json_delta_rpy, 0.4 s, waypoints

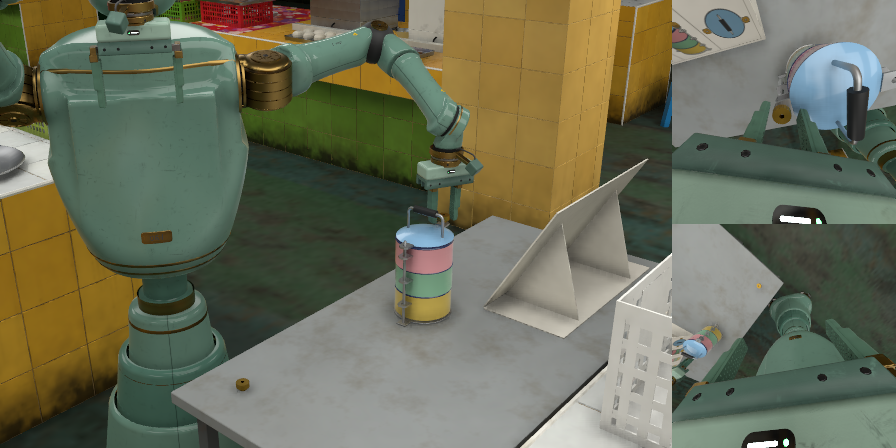R 348 9 1328, 0 0 -100, 0 -100 0, 110. L 131 596 979, 0 -1 -100, 19 -98 1, 38. Base. Camera 1684 71 1661, -90 17 -40, 19 98 -1

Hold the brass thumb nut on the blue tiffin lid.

{"right": {"position": {"x": -0.2, "y": -0.1, "z": 0.1}}, "left": {"position": {"x": -0.1, "y": -0.3, "z": -0.1}, "rotation": {"roll": 0.4, "pitch": 0.3, "yaw": 47.2}}, "base": {"forward": -0.1, "left": 0.1, "turn_left": 0.0}}
